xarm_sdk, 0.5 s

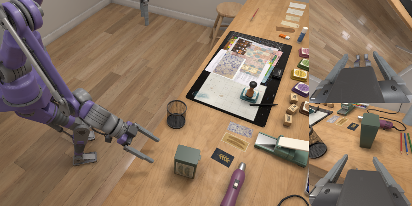R 433 -632 59, 70 -37 -61, -47 -88 0, 80. L 555 -9 243, 0 0 -100, 0 -100 0, 80. Camera 353 -1081 819, 14 66 -74, 97 -25 -4
right.set_servo_cartesian([433.5, -632.3, 59.1, -180.0, -52.4, -28.2])
right.set_gripper_position(850)
left.set_servo_cartesian([554.7, -9.1, 243.4, 180.0, 0.0, 0.0])
left.set_gripper_position(850)

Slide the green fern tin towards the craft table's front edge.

right.set_servo_cartesian([448.4, -663.9, 57.4, -180.5, -52.2, -32.6])
left.set_servo_cartesian([554.8, -9.2, 243.3, 180.0, 0.0, 0.0])
